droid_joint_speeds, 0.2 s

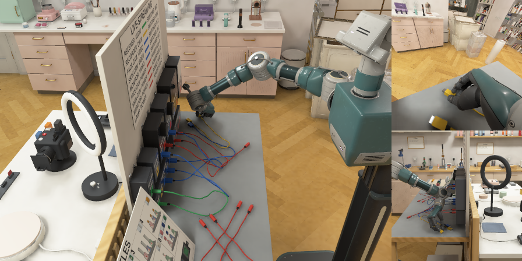R joints 86 52 -121 59 -112 84 -10, 540 -573 20, 28 -36 -89, -81 -58 -2, 4, tips 22 34 125, 21 55 126, 4 51 120, -10 40 66, -21 39 60. Torso joints 733. Base. Camera 576 896 972, 0 -81 -58, -100 3 -3

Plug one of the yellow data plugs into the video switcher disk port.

[0.14, 0.11, 0.00, 0.20, -0.04, 0.12, 0.02, 1.00, 0.000, 0.000, 0.000, 0.000, 0.000, 0.000, 0.000, 0.000, 0.000, 0.000, 0.000, 0.000, 0.000, 0.000, 0.000, 0.000, 0.000, 0.000, 0.00]
